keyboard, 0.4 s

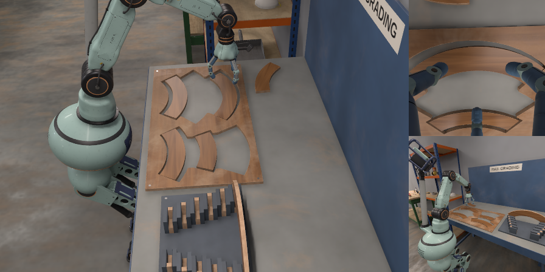R 40 1006 1559, 0 100 0, -49 0 -87, 92, tips 0 -54 146, 47 27 147, -47 27 146. Base. Camera 1115, -3 65 76, 100 5 0

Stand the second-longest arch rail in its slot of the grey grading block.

> d3 f14
